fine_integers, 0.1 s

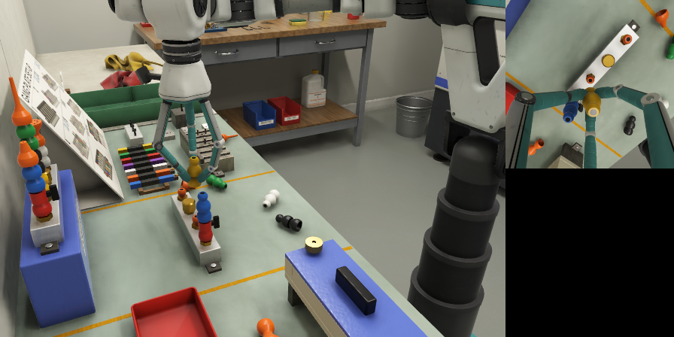R 558 -182 145, 0 0 -100, -100 -8 0, 13, tips 0 -10 198, 11 8 199, -12 8 199. Base. Camera 796 452 510, -44 -77 -47, -87 50 -1
55837,-18178,14457,-23082,21291,-32,1285,0,-1004,19803,1115,765,19919,-1242,826,19883,0,0,0

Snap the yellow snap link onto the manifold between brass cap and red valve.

55715,-18256,9893,-23195,21246,19,2978,0,1435,18748,-2115,-1391,18117,2126,-1114,18183,6,5,-3
